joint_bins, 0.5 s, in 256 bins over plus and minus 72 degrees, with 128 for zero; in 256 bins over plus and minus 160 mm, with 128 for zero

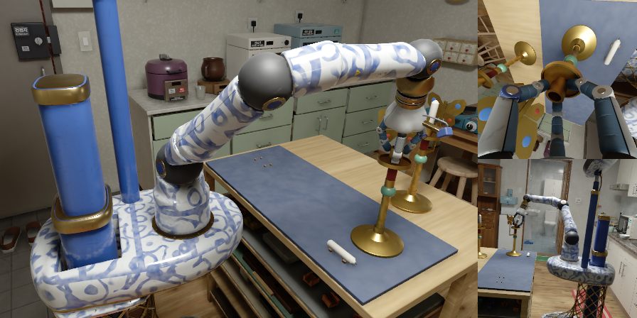R joints 70 45 78 78 -28 74 -165, 565 -154 1068, 25 27 -93, -95 27 -18, 31, tips 0 -23 146, 21 12 146, -20 11 147. Torso joints 482. Base. Camera -70 -757 1410, 31 85 -43, 94 -34 2

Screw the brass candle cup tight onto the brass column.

128 127 127 128 129 128 131 21 128 132 127 123 125 126 134 125 125 128 128 128 128
